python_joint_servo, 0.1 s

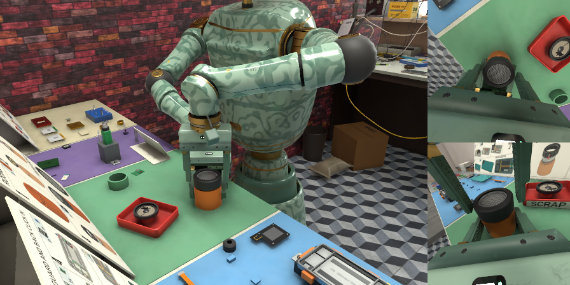R joints 79 -14 -108 74 0 -50 -68, 498 287 31, 62 73 -27, 76 -65 -1, 63. L joints 114 55 -110 106 122 -94 127, 498 287 76, 1 0 -100, 75 -66 0, 75. Torso joints 248. Base. Camera 902 844 478, -55 -72 -42, -78 62 -3
right.servo_j([1.386, -0.244, -1.893, 1.299, -0.005, -0.875, -1.185])
right.gripper.move(0.063)
left.servo_j([1.993, 0.966, -1.914, 1.858, 2.133, -1.648, 2.212])
left.gripper.move(0.075)
torso.move(0.248)
base.move(0.000, 0.000, 0.000)

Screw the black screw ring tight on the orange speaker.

right.servo_j([1.386, -0.245, -1.893, 1.296, -0.006, -0.873, -1.185])
right.gripper.move(0.053)
left.servo_j([1.990, 0.965, -1.913, 1.854, 2.132, -1.648, 2.210])
left.gripper.move(0.037)
